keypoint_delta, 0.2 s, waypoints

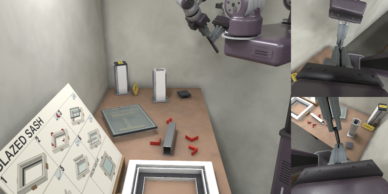R 319 269 1362, -61 70 -36, -59 -10 80, 3. L 279 230 1327, 52 70 48, 60 11 -80, 9. Base. Camera 579, -1 38 92, 100 3 0

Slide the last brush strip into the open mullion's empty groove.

R500500500498499503503500496 L499500501495499506506500492 B500500500
